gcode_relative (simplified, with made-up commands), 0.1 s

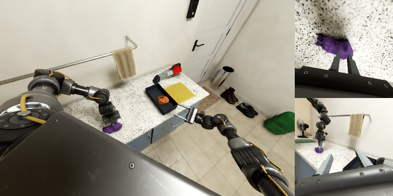R 538 -9 443, 0 100 9, 93 -3 38, 70. L 296 391 331, -2 1 -100, 79 -61 -2, 22. Base. Head 25 52. Camera 117 32 1043, 56 26 -79, 42 -91 0

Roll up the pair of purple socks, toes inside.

T2 G91 G1 X1.8 Y-0.6 Z-4.5 A0.9 B1.0 C2.6 S45.2
